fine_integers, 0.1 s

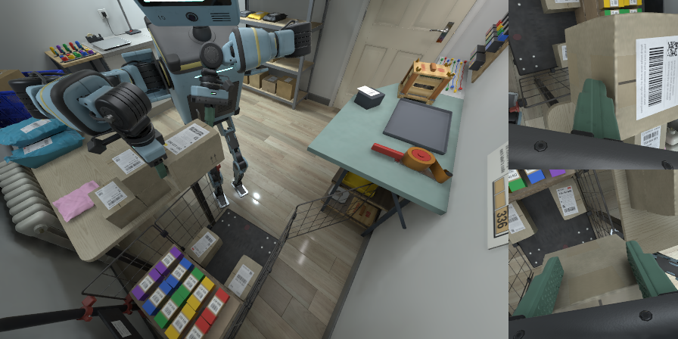R 474 -342 1096, -18 -11 -98, -93 -30 20, 66. L 399 -136 1108, 35 -36 -86, 2 -92 40, 0. Base. Camera 922 -266 1490, -55 32 -77, 52 85 -2
47440,-34186,109606,23778,-17310,-1138,6578,39918,-13591,110785,26996,1290,4802,0,0,0,0

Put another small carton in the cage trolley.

47371,-33884,109711,23803,-17293,-1107,6569,39992,-13987,111046,26821,1210,4855,31,346,426,119
